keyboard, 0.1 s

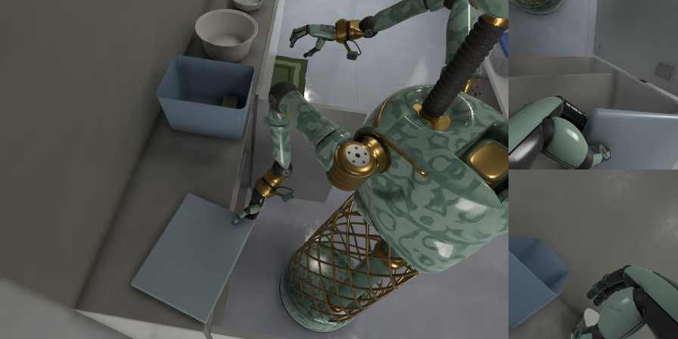R 167 608 849, -51 85 12, -83 -53 20, 40, tips 13 13 104, 18 66 105, 3 66 105. L -12 833 376, -76 0 -65, 0 -100 0, 12, tips 13 -26 104, 17 -50 105, 4 -51 105. Camera 1198, 4 83 56, 100 -5 0

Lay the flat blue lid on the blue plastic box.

L> d1 r8 w2 k1 j1 x12
